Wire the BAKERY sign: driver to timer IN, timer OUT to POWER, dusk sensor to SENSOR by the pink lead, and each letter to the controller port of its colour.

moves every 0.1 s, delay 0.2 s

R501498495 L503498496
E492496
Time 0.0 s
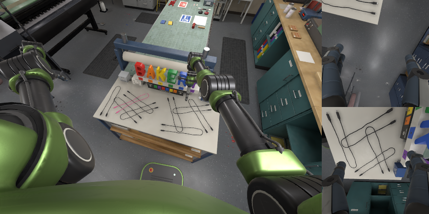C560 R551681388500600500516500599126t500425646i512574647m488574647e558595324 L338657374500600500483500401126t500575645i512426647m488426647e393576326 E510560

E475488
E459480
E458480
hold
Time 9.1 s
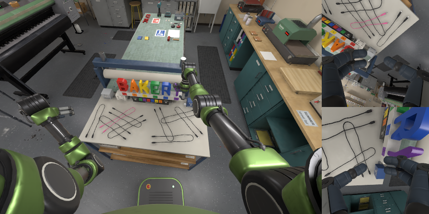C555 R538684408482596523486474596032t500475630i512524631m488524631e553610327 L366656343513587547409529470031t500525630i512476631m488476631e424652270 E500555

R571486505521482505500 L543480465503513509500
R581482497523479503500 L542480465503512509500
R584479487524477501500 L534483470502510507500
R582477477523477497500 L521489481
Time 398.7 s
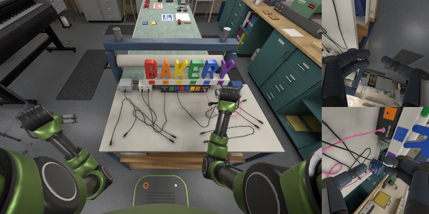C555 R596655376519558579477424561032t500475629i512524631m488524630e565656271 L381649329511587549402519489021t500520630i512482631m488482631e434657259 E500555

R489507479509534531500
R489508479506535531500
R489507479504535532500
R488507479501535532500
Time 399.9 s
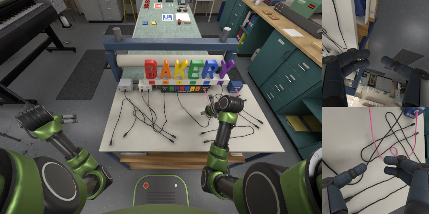C555 R585663355538581545590457501032t500475629i512524631m488524630e563658261 L381649329511587549402519489021t500520630i512482631m488482631e434657259 E500555

R486511473490540521500
R486512472493542520500
R486513471496543519500
R485515471497543519500
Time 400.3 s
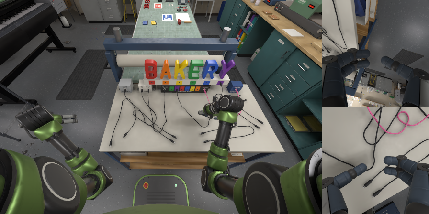C555 R580667346529594518591478466032t500475629i512524631m488524630e563658261 L381649329511587549402519489021t500520630i512482631m488482631e434657259 E500555

R485516471498543519500
R486517472498543518500
R487518473497541518500
R490518478497535515500
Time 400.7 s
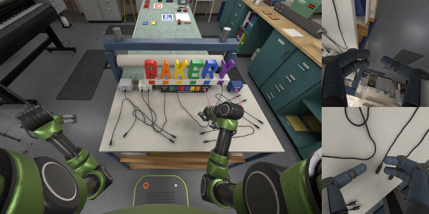C555 R576670339516599505573491432032t500475629i512524631m488524630e561659251 L381649329511587549402519489021t500520630i512482631m488482631e434657259 E500555

R493517483498526511500
R496512490499516507500
R498507495
hold
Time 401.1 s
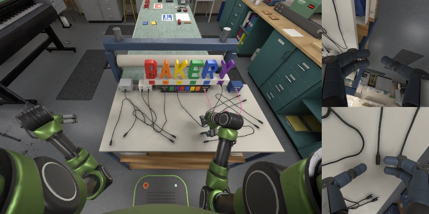C555 R571677330497600498536499407032t500475629i512524631m488524630e558660241 L381649330511587549402519489021t500520630i512482631m488482631e434657259 E500555

hold
hold
hold
R501508498500500499500t500505500i500495500m500495500
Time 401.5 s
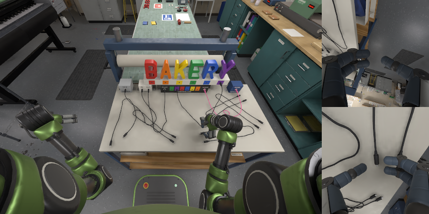C555 R571679329494600498529500404032t500475629i512524631m488524630e557659238 L381649330511587549402519489021t500520630i512482631m488482631e434657259 E500555

R501517497
R501521496t500505500i500495500m500495500
R501519497t500502499i500498499m500499499
R501514498t500505497i500496498m500496498
R501511499t500502499i500498499m500499499
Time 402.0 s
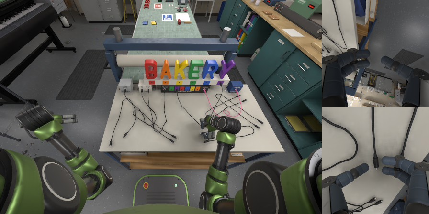C555 R571683328494600498529499404023t500479629i512519631m488519630e557659236 L381649329511587549402519489021t500520630i512482631m488482631e434657259 E500555

R500509499t500505498i500496499m500496499
R500507499t500498502i500501501m500501501
R500505498t500498502
R500505497
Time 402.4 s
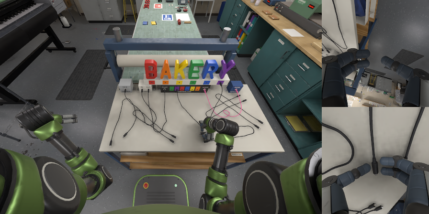C555 R571687328495600498529500404017t500483628i512516629m488517629e556659234 L381649330511587549402519489021t500520630i512482631m488482631e434657259 E500555

Rt500496503i500503502m500501501
R500506498
Rt500495504
Ri500504502
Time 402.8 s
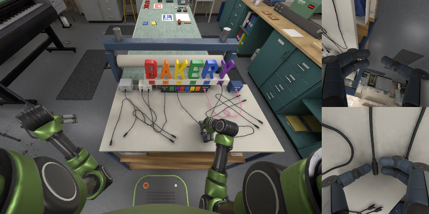C555 R571687329495600499529500404017t500483627i512516629m488518630e556659234 L381649330511587549402519489021t500520630i512482631m488482631e435657260 E500555

Rt500494505i500504503
Ri500505503
Rt500493505
Rt500492505i500505503
Rt500499504i500499502m500496500
Rt500502502i500497501m500495500
Rt500503502i500496501m500495500
Rt500504501i500495500m500495500
Ri500496500m500495500
